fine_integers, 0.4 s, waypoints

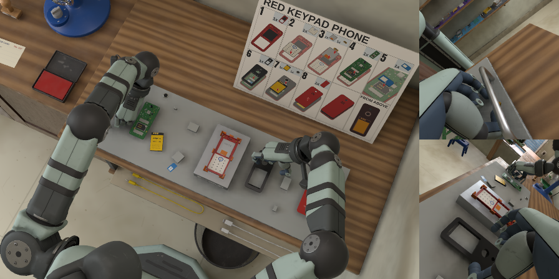R 502 -188 887, -22 -1 -97, 1 100 -1, 36, tips 13 6 94, 13 73 95, 5 36 62, -8 34 55. L 489 249 829, -2 24 -97, 99 10 0, 11, tips 14 -23 90, 15 -56 92, 5 -37 62, -8 -34 56. Base. Camera 118 -203 2201, 28 14 -95, 42 -91 -1
50212,-18796,88659,-125,-29157,101,3604,1277,607,9425,1255,7295,9507,532,3647,6218,-849,3398,5527,48936,24851,82927,-19771,-21915,-2480,1101,1439,-2277,9030,1452,-5620,9163,518,-3655,6244,-820,-3356,5551,0,0,0

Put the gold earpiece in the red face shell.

50197,-18821,88664,-125,-29157,111,3619,1282,602,9427,1266,7243,9466,534,3657,6175,-847,3398,5537,48869,25075,82393,-19776,-21913,-2493,992,1440,-2379,9023,1456,-5434,9143,515,-3584,6245,-819,-3353,5481,1,-5,-2
